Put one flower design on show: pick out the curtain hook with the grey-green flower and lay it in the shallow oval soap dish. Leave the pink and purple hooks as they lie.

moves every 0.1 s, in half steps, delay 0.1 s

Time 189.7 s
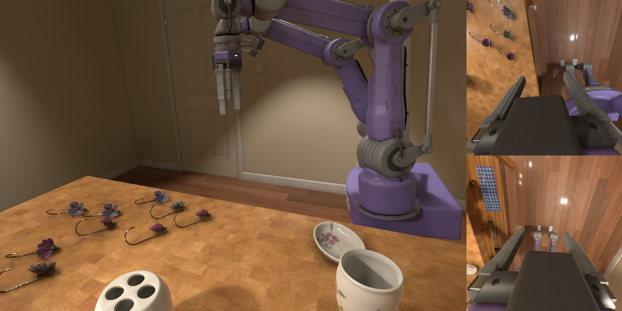C519 R499529510500600500541500591080e598492511 L497528422500600500541500591080e598480433

hold
L484506497497496501500
L459516495493490501500
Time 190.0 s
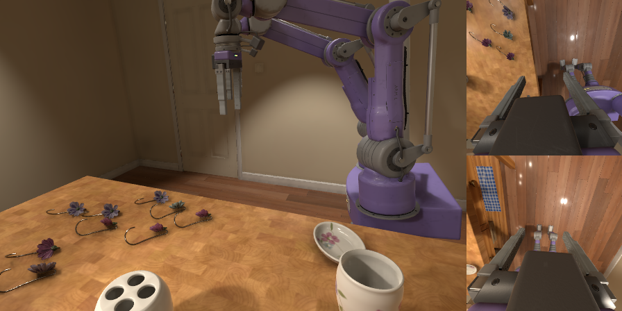C519 R500529510500600500541500591080e598492511 L495528422500600499540501592080e597480433

L437528494488482503500
L422534489482476505491
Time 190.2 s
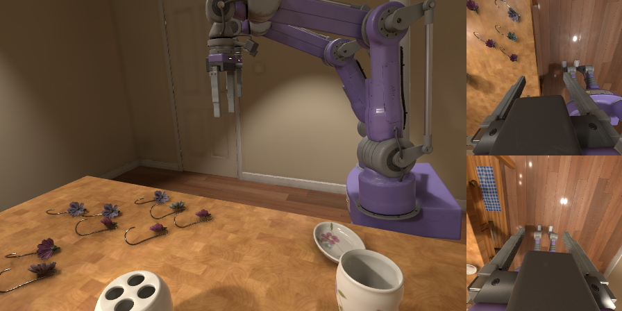C519 R499529510500600500541500591080e598492511 L489531421499600495534505594080e592481432

L421534486480474506500
L425534486480472506492
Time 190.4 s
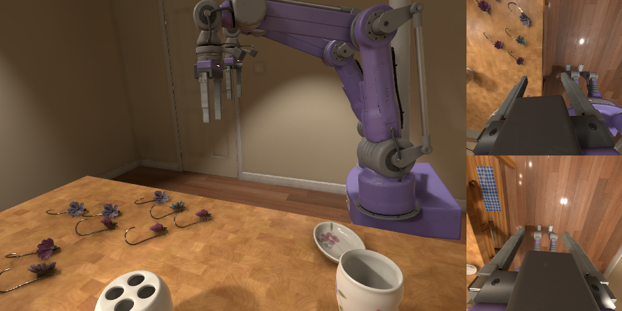C519 R499529510500600500541500591080e598492511 L480535420498599487524513596071e584482432

L430534486480472506500
L434534486479472508493
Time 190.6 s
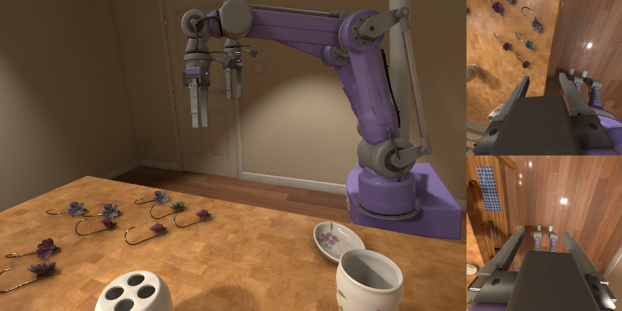C519 R499529510500600500541500591080e598492511 L472539418497598479513521597063e577485432

L437532485479472508500
L439534484480472506492
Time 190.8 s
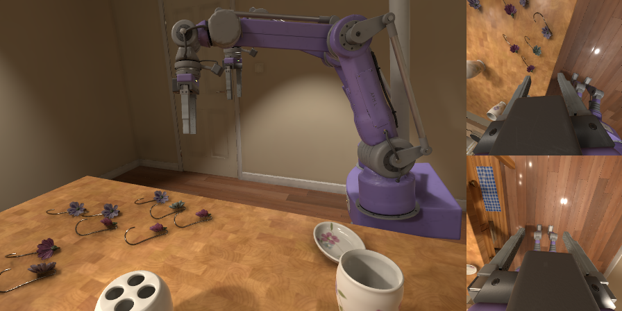C519 R499529510500600500541500591080e598492511 L465543417497596471502529596056e570487432

L442536483480472506500
L443536481480472506492
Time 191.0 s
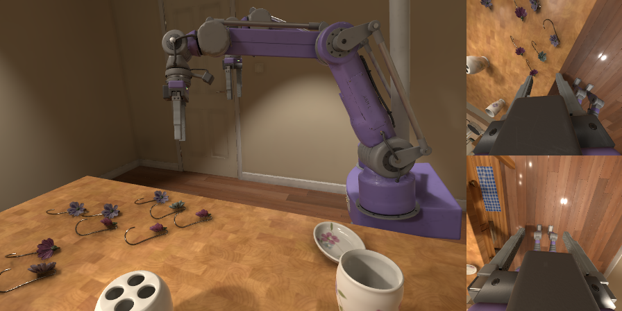C519 R499529510500600500541500591080e598492511 L458547415499593463491536593048e563491433

L444540479480472506500
L447544476479472508491
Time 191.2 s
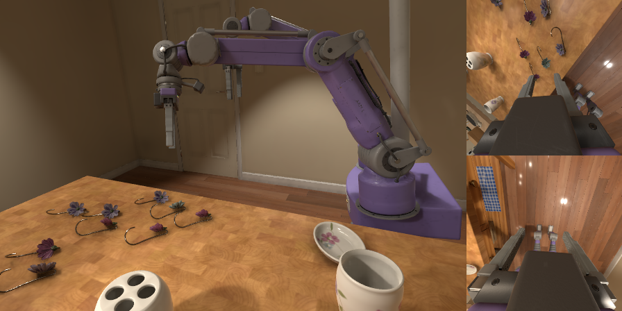C519 R499529510500600500541500591080e598492511 L452551413501590456480543588040e555497434

L449550473479472508500
L453556468480472506495
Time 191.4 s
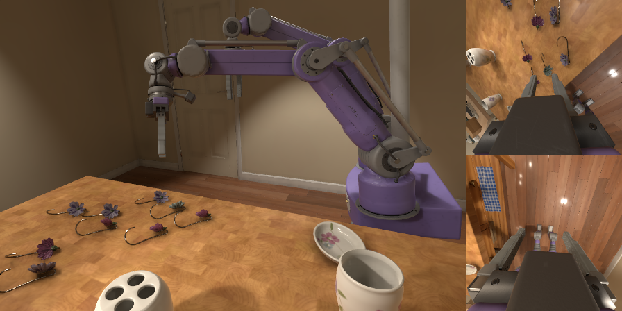C519 R499529510500600500541500591080e598492511 L447556410504586449469549582031e548503434

L462560463482474505500
L475562463484478506500
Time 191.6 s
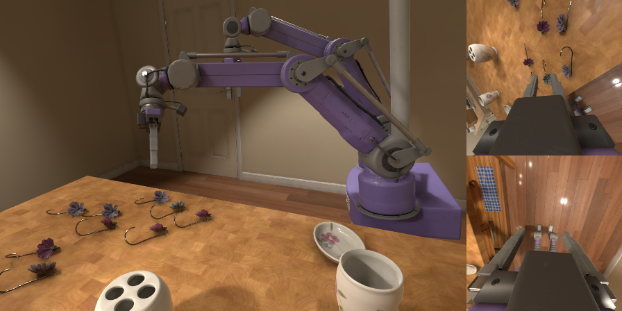C519 R499529510500600500541500591080e598492511 L442563406507583444460554574026e541510434

L489556466488484503500
L500544471493490501500
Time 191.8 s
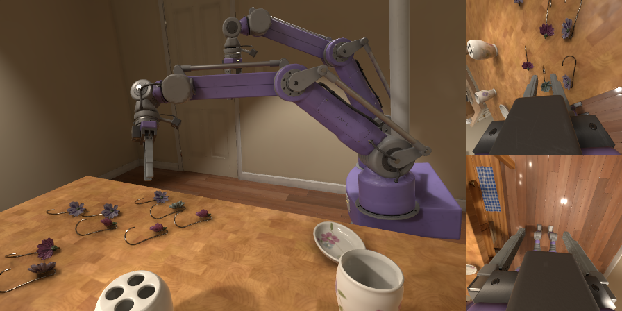C519 R499529510500600500541500591080e598492511 L441569402510580441455557569026e538514434

L503528479
hold
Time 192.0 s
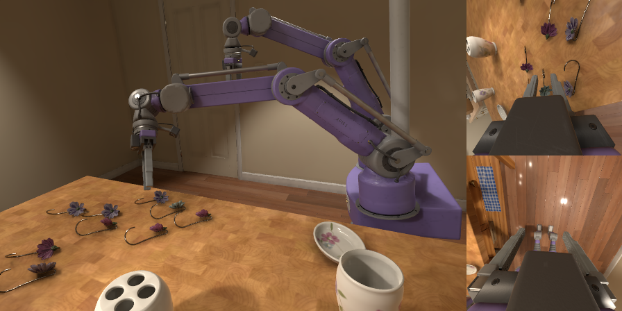C519 R499529510500600500541500591080e598492511 L441573399511579440453558567026e538514433

L500502500499500502500
hold
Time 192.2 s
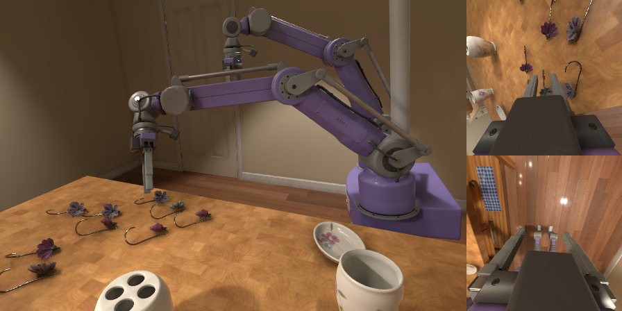C519 R499529510500600500541500591080e598492511 L441573399511579440453557567026e538514433

hold
L504508495
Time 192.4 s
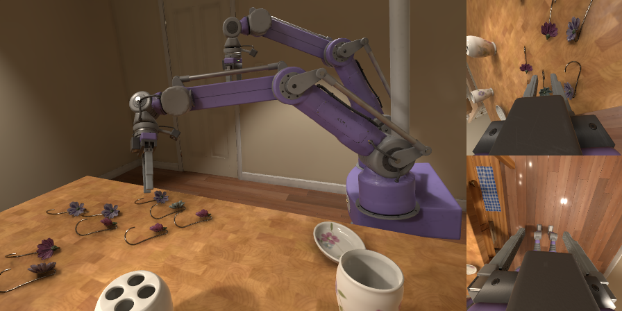C519 R499529510500600500541500591080e598492511 L441573399510579439453557567026e538514433

L509522484
L512532477
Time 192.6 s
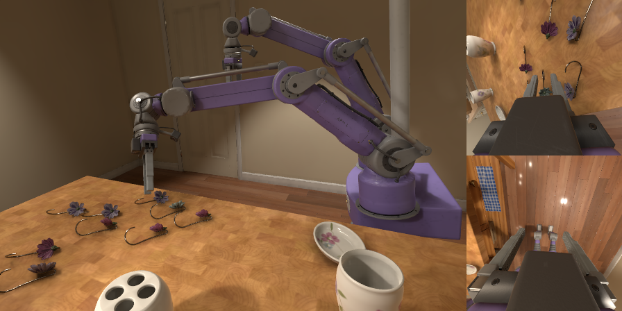C519 R499529510500600500541500591080e598492511 L442575398510579439453557567026e539513433

L511536474501498498500
L510532478
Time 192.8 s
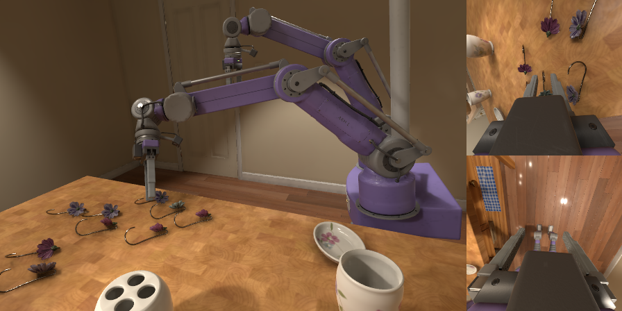C519 R499529510500600500541500591080e598492511 L443579395511579440453558567026e539512432

L507526484
L505516489
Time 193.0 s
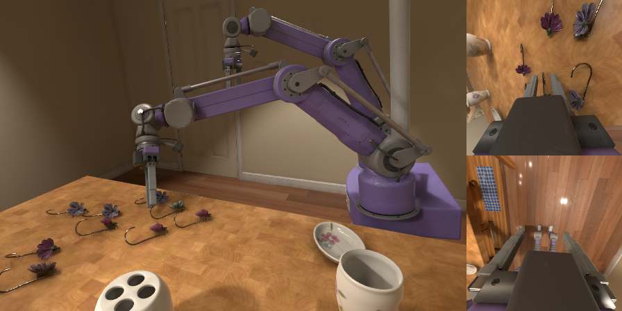C519 R499529510500600500541500591080e598492511 L444582393511579440453558567026e539512431

hold
hold
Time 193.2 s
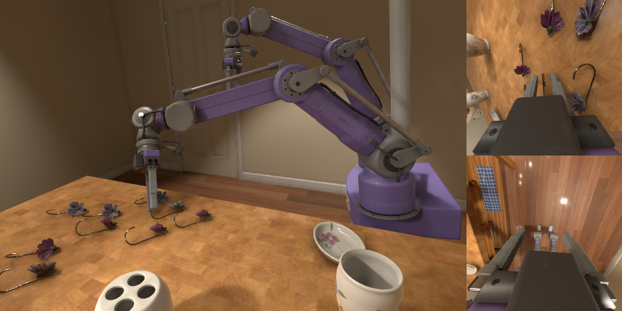C519 R499529510500600500541500591080e598492511 L444583392511579440453558567026e539512431

L499500502500500500474
hold
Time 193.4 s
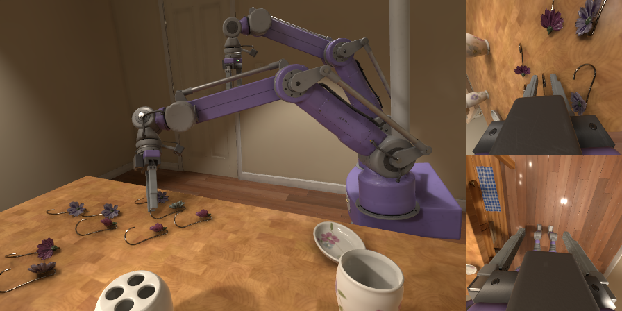C519 R499529510500600500541500591080e598492511 L444583393511579440453558567022e539512431

hold
hold
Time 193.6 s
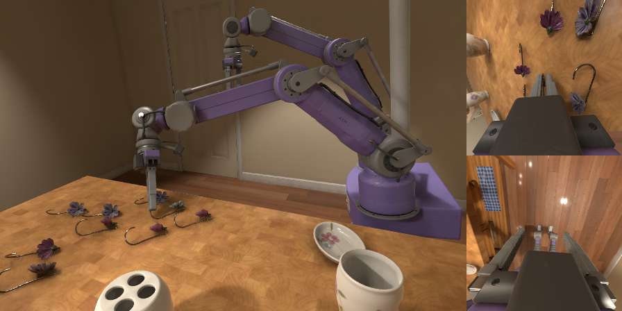C519 R499529510500600500541500591080e598492511 L444583393511579440453558567003e539512431

L500500500
hold
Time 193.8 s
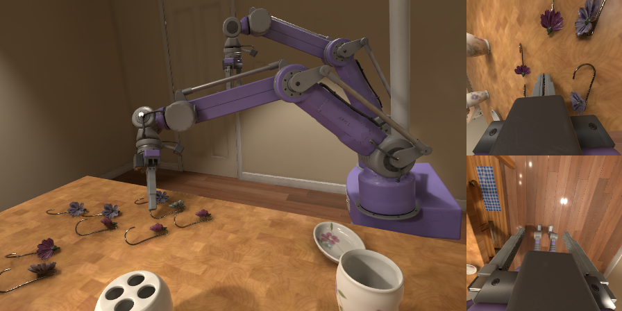C519 R499529510500600500541500591080e598492511 L444583393511579440453558566002e539512431

hold
L506478496
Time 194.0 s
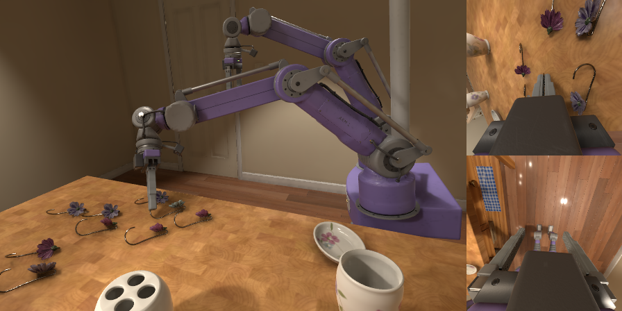C519 R499529510500600500541500591080e598492511 L444583393511579440453558566002e539512431

L517456492
L539444482501494503500
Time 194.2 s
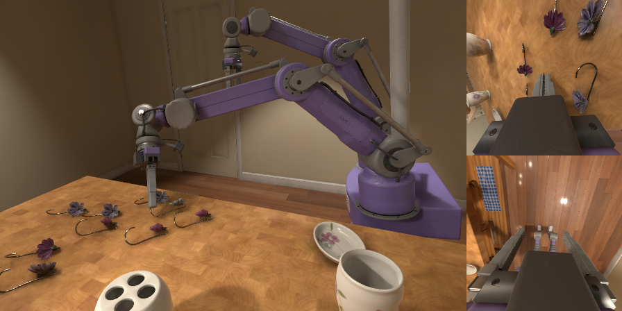C519 R499529510500600500541500591080e598492511 L446578392511579440453558567002e541510431

L561442472501488503500
L577450465502482501500
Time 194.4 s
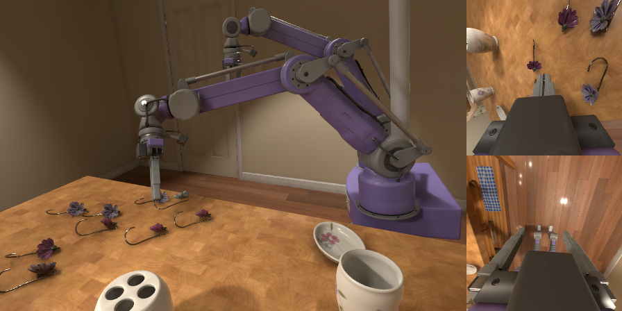C519 R499529510500600500541500591080e598492511 L452572389513580441449557565002e547504430

L588462460502478501500
L593474458501474503500
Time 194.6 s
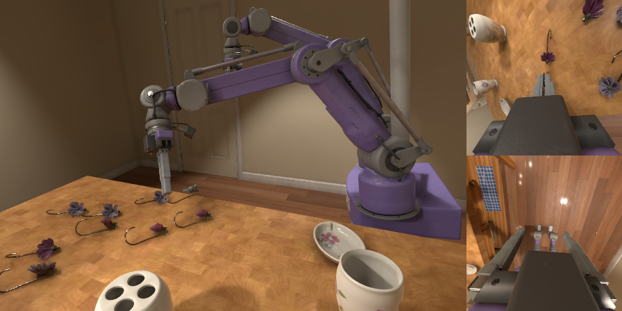C519 R499529510500600500541500591080e598492511 L462568384517580443444556561002e553498428

L595480459501472503500
L595484459501470503500
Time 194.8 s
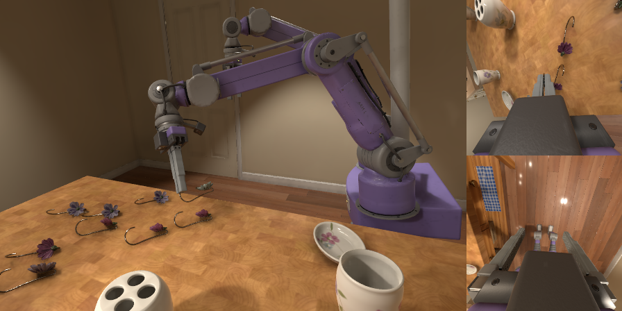C519 R499529510500600500541500591080e598492511 L472565380522581445437555555002e559493427

L595488459501468503500
L595492459501468503500
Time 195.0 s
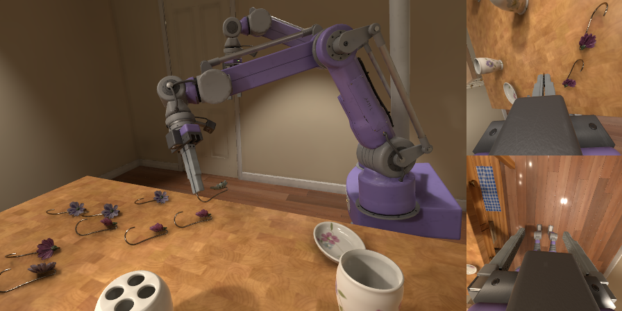C519 R499529510500600500541500591080e598492511 L483564375527581448430553547002e565490426

L596496457501468503500
L598498458503466503500
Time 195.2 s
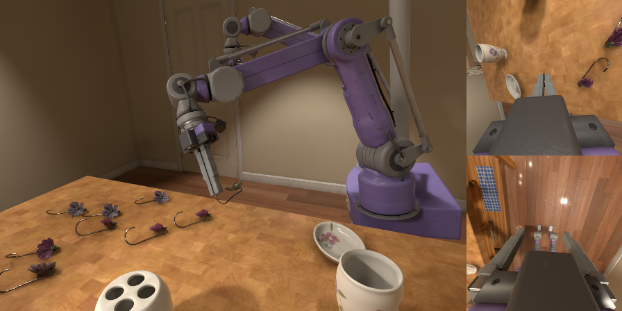C519 R499529510500600500541500591080e598492511 L493564371532582452424552539002e571487426

L597500460503468503500
L594504461502468501500
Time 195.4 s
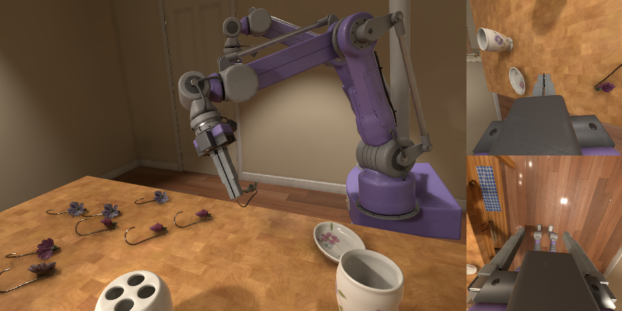C519 R499529510500600500541500591080e598492511 L504564366536583458419550529002e576485426

L595508459502468501500
L593510458501470503500
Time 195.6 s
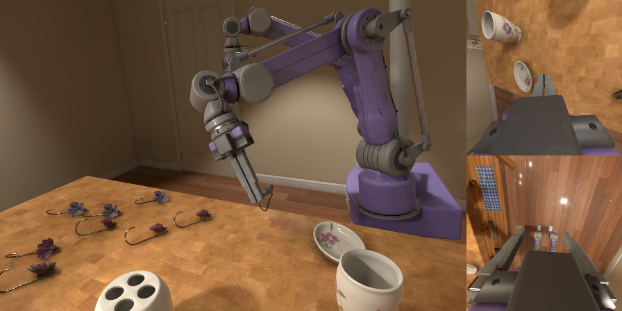C519 R499529510500600500541500591080e598492511 L514565362541584463415550519002e580484425

L592514460501474503500
L592518462501476503500
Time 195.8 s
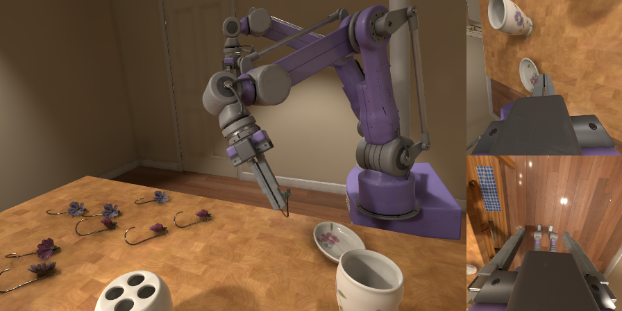C519 R499529510500600500541500591080e598492511 L525566357543584468413548511002e584482426

L587520462501478503500
L576522466502482501500
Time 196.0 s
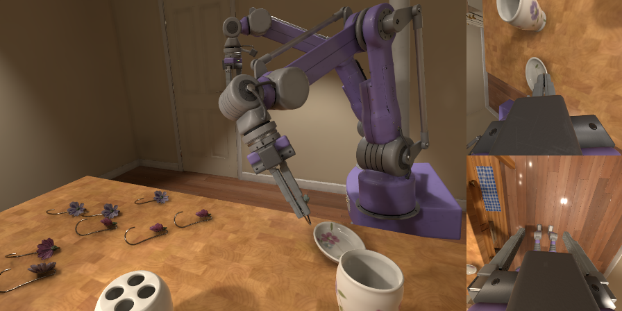C519 R499529510500600500541500591080e598492511 L534568353544585472412547503002e586482426

L563526471500488500500
L547528479500494500500
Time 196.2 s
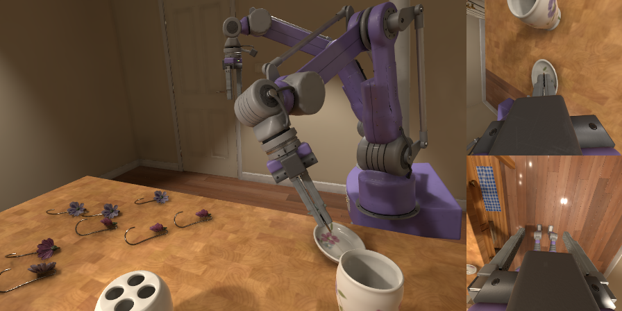C519 R499529510500600500541500591080e598492511 L542571349546585475412547499002e587481426

L531526485
L514514493
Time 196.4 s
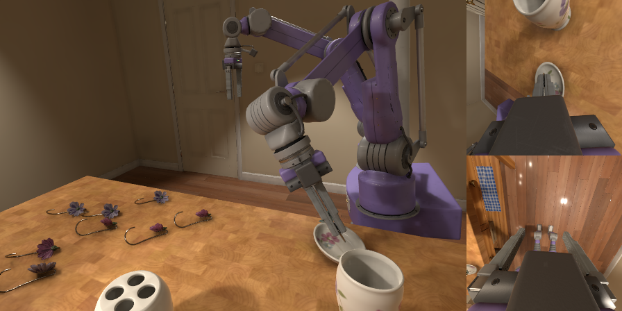C519 R499529510500600500541500591080e598492511 L545574348546585475412547499002e588481426

L503504497
hold
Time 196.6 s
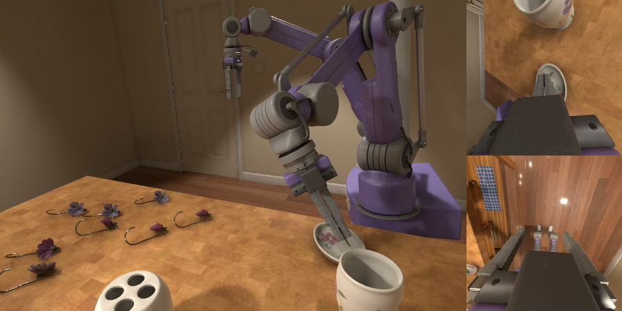C519 R499529510500600500541500591080e598492511 L546575347546585475412547499002e588481426

hold
L498514499
L498528499
